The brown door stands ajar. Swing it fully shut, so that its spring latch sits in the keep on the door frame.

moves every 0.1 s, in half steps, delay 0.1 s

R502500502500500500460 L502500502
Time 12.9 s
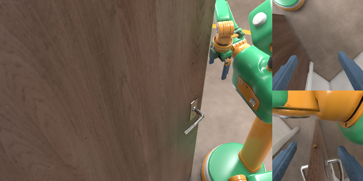C556 R557772448500600499542500409080e557718499 L550798320500600501542501409080e599744334

R504496502492502505460
R506488502481506512460
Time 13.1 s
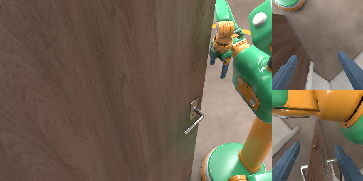C556 R557772447499600498542498409046e557719500 L550798320500600501542501409080e599745334

R508482501471510516460
R508478499469512518473
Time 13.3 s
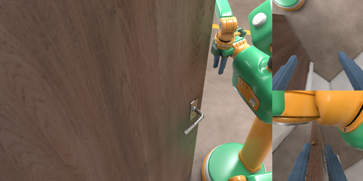C556 R557770447492599487539491408006e560722505 L550798320500600501542501409080e599745334

R504474494471512518500
R499470488471510516500
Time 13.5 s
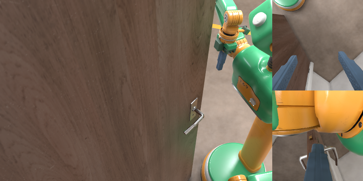C556 R558767447484596477536484408000e562726509 L551798320500600501542501409080e599745334

R497468482471510516500
R494466480471512516500
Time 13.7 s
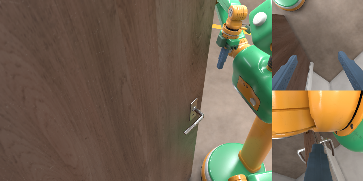C556 R557763445478592467534476409000e563728511 L550798320500600501542501409080e599745334

R492462477471512516500
R488458473471510518500
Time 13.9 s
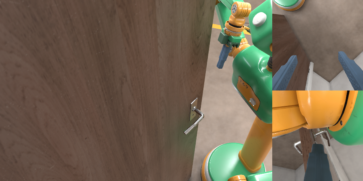C556 R556759442471586459531468411000e564729513 L550798320500600501542501409080e599745334

R484454469469510518500
R479452464469510518500
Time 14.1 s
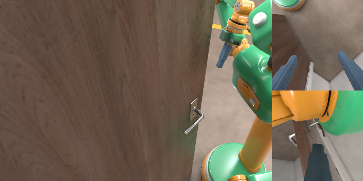C556 R555754439463579451530461413000e565730513 L550798320500600501542501409080e599745334

R477454466473510516500
R478460472477508514500
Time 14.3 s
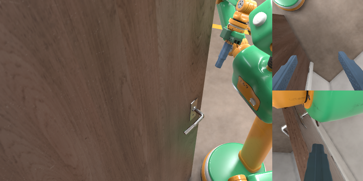C556 R552749435457572445530454416000e567729513 L550798320500600501542501409080e599745334

R484472481483506509500
R493488492
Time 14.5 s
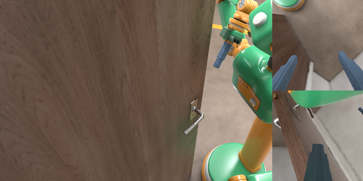C556 R550746433453566442530450419000e567729513 L550798320500600501542501409080e599745334

hold
hold
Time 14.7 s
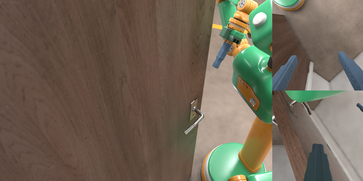C556 R550746432452565441529449419000e567728513 L550798320500600501542501409080e599745334

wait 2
R504500504
hold
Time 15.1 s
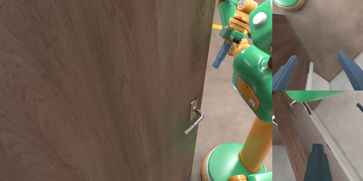C556 R550746432452565441530449419000e567729513 L550798320500600501542501409080e599745334

hold
R500500500498500500500
R491490493492502505500
